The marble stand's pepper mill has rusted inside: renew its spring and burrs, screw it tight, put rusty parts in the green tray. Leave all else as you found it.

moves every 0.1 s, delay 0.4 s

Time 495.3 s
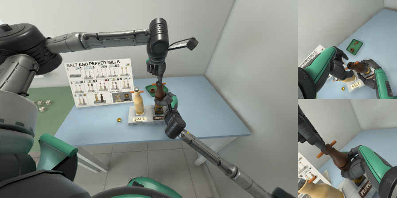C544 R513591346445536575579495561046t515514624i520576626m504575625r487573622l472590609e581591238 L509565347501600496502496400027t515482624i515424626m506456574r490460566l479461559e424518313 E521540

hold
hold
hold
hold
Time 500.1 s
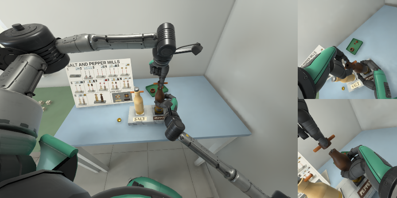C544 R513595346445535576579494561046t514514624i520576626m504575625r487573622l472590609e580592236 L512567347497600496503496400014t515475624i515437626m506455563r490458556l478458551e428518314 E521540

R500506500
R500506500
R500506500
R500505500e501499500
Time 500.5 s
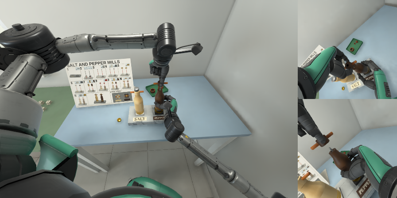C543 R513597346445535576579494561046t515514624i520576626m504575625r487573622l472590609e580593235 L512566347497600496503496400014t515475624i515437626m506455563r490458556l478458551e428518315 E521540

R500505500e501498500
R500505500e500499500
R500506499
R500506499
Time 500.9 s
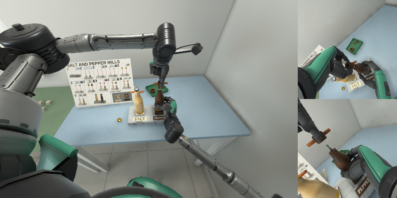C543 R513599346445535576579494561046t515514624i520576626m504575625r487573622l472590609e579593234 L512566347497600496503496400014t515475624i515437626m506455563r490458556l478458551e428518314 E521540

R500499500
hold
Rt497517498
L500499500
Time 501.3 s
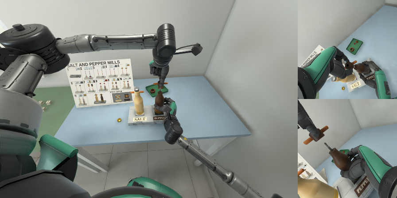C543 R513601346445534576579494561046t516514624i521576626m504575625r487572622l472590609e580593235 L512567347497600496503496400014t515475624i515437626m506455563r490458556l478458551e428518315 E521540

hold
hold
L500501500
L500503501500498500500
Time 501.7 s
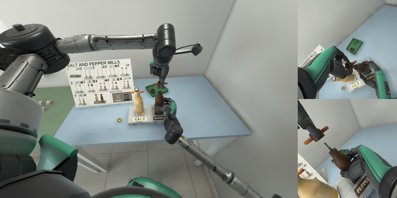C543 R513601346445535576579494561046t516514624i520576626m504575625r487572622l472590609e580593234 L512567347497600496503496400014t515475624i515437626m506455563r490458556l478458551e429518314 E521540

L500504500
L500505500
L500505500
L499506500
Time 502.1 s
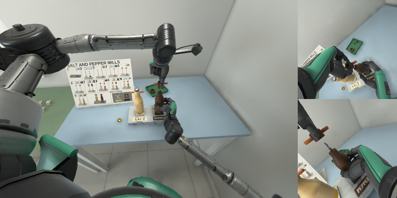C543 R513601346445535576579494561046t515514624i520576625m504575625r487572622l472590609e580593234 L512567347497600496503496400014t515475624i515437626m506455563r490458556l478458551e428518315 E521540

L500505500
L500505500
L500505500
L500506500
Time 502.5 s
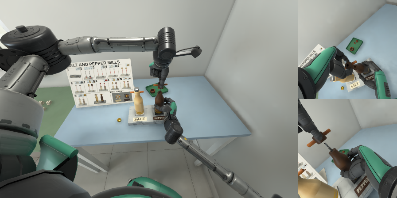C543 R513601346445535576579494561046t515514624i520576625m504575625r487572622l472590609e580593234 L512569347497600496505496400014t515475624i515437626m506455563r490458556l478458551e429519315 E521540

L500506500
L500505500
L500505500
Rt497518497m501495499 L500506500
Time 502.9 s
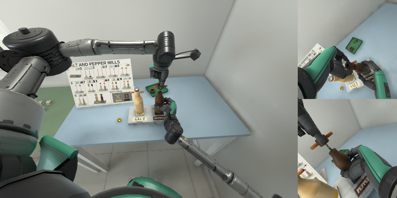C543 R513601346445535576579494561046t515514624i520576625m504575625r487572622l472590609e580593234 L512571347497600496505496400014t515475624i515437626m506455563r490458556l478458551e429520315 E521540

L500506500
L500505500
L500505500
L500505500
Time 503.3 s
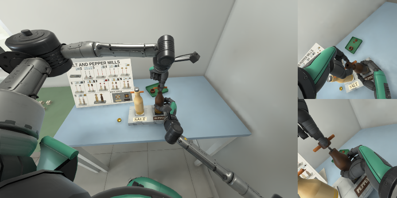C543 R513601346445535576579494561046t515514624i520576625m504575625r487572622l472590609e580593234 L512574347497600496505496400014t515475624i515437626m506455563r490458556l478458551e429521315 E521540

L500505500
L500505500
L500506500
L500506500
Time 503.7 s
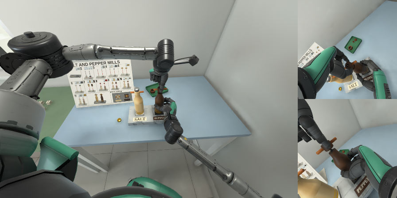C543 R513601346445535576579494561046t515514624i520576625m505576625r487572622l472590609e580593234 L512576347497600496505496400014t515475624i515437626m506455563r490458556l478458551e429522315 E521540

L500504500
L500500500
hold
hold
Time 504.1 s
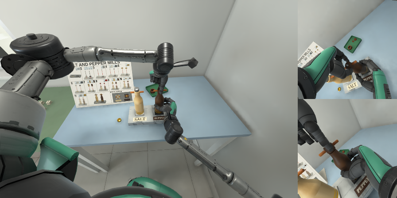C543 R513601346445535576579494561046t515514624i520576625m505576625r487572622l472590609e580593234 L512578347497600496505496400014t515475624i515437626m506455563r490458556l478458551e429523316 E521540

hold
hold
hold
Lt501488497i502512496r500499500
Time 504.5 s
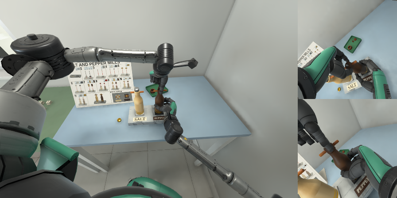C543 R513601346445535576579494561046t515514624i520576625m505576625r487572622l472590609e580593235 L512578347497600496505497400014t515475624i515437626m506455563r490458556l478458551e429523316 E521540

Lt500495499i501505499
Lt500501500i500499500r500501500
Lt500501500r500501500
Lt500501500i499498500
Lt500502500i499498500
L500499500t500504500i500495500l500500501
Lt500505500i500492500m500499503r500501502l500501501
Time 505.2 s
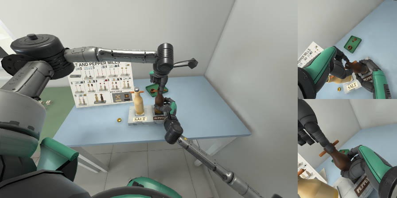C543 R513601346445535576579494561046t515514624i520576625m505576625r487572622l472590609e580593234 L512578347497600496505496400017t514477625i515435626m506455563r490458556l478458551e429523316 E521540

Lt500502500m500501506r500501506l501502505
Lt500499500i500497500m500500506r500501505l501502506
Li500500499m500500506
Lm500501504r500500502l500500503
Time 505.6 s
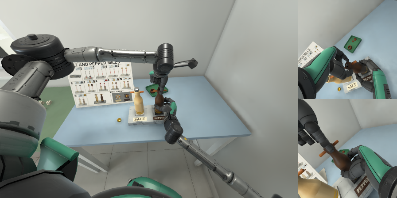C543 R513601346445535576579494561046t515514624i520576625m505576625r487572622l472590609e580593234 L512578347497600496505496400022t514480625i515431626m506455563r490458556l478458551e429523316 E521540

Lm500501504r500500502l500500502
Lr500500502
Lr500500502l500500501
Lr500500502
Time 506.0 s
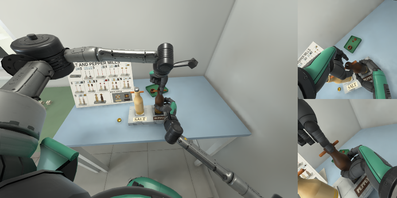C543 R513601346445535576579494561046t515514624i520576625m505576625r487572622l472590609e580593234 L512578347497600496505496400024t514480625i515427625m506455571r490459562l479460557e429523316 E521540

Ll500501501
hold
L500496500
L500487500
L497475499
L490465498
L480461496
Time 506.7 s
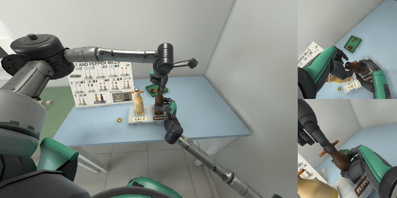C543 R513601346445535576579494561046t515514624i520576625m505576625r487572622l472590609e580593234 L512578347497600496505496400023t514480625i515427625m506456574r490459565l478461559e429523316 E521540

L467464493500499500500
L455472491500498500500e461493482
L447483490500496500500e454498477
L445495489500493500500
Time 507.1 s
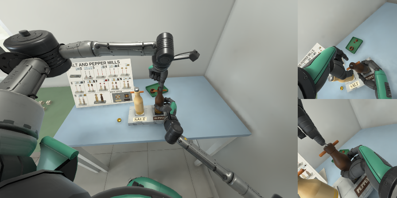C543 R513601346444535576579494561046t515514624i520576625m505576625r487572622l472590609e579593234 L510570347497600496505497400023t514480625i515427625m506456574r490459565l478461560e427521315 E521540

L446509489500491500500
R500500500 L449522489500489500500
L453534490500488500500
L458540491501487500500
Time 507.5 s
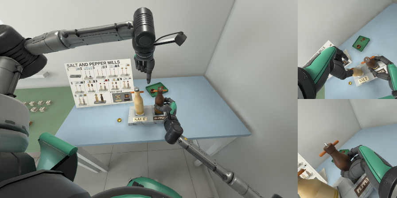C543 R513601346444535576579494561046t515514624i520576625m505576625r487572622l472590609e580593234 L494558344497600497507497400023t514480625i515427625m506456574r490459565l478461560e412518308 E521540

L463545492501487500500
L468547493501487500500
L470550494500487500500
L472551494501487500500
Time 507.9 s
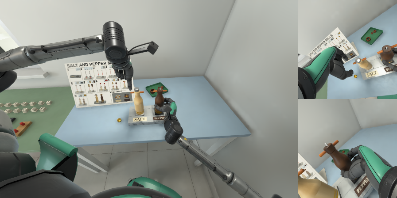C543 R513601346445535576579494561046t515514624i520576625m505576625r487572622l472590609e580593234 L473566339499600498522498402023t514480625i515427625m506456574r490459565l478461560e396525297 E521540

L474552494501488500500
L478553494501489500500
L484554496501492500500
L490550498500495500500
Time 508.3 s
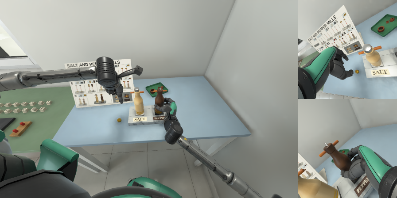C543 R513601346445535576579494561046t515514624i520576625m505576625r487572622l472590609e580593234 L460584337500600499539499408023t514480625i515427625m506456574r490459565l478461560e388532288 E521540

L495539499500498500500
L498525500
L500512500
hold
